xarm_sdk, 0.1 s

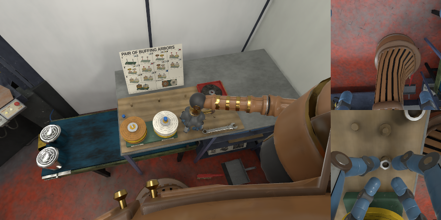R 447 -287 67, 0 0 -100, -64 77 0, 33, tips 0 -26 179, 26 0 179, 0 26 179, -27 0 179. L -32 668 359, 0 0 -100, 82 58 0, 195, tips 0 110 179, 110 0 179, 0 -110 179, -110 0 179. Base. Head -17 60. Camera 98 -18 989, 47 -15 -87, -29 -96 0
right.set_servo_cartesian([447.2, -287.3, 67.0, -179.9, 0.0, -140.4])
right.set_gripper_position(143)
right.move_thumb(0.0, -26.4, 179.2)
right.move_index(26.2, -0.2, 178.8)
right.move_middle(-0.2, 26.1, 178.9)
right.move_ring(-26.6, -0.1, 178.9)
left.set_servo_cartesian([-32.5, 667.8, 359.3, -179.9, 0.0, 125.2])
left.set_gripper_position(850)
left.move_thumb(0.0, 109.8, 178.8)
left.move_index(109.9, 0.0, 178.8)
left.move_middle(0.0, -109.8, 178.8)
left.move_ring(-109.8, 0.0, 178.8)
base.move(0.0, 0.0, 0.0)
head.move(-17.1, 60.2)

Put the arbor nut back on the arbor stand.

right.set_servo_cartesian([447.2, -286.3, 51.6, -179.9, 0.0, -140.5])
right.set_gripper_position(145)
right.move_thumb(0.0, -26.6, 179.4)
right.move_index(26.4, -0.2, 179.1)
right.move_middle(-0.2, 26.8, 179.1)
right.move_ring(-26.8, -0.1, 179.3)
left.set_servo_cartesian([-32.4, 667.5, 359.5, -179.9, 0.0, 125.2])
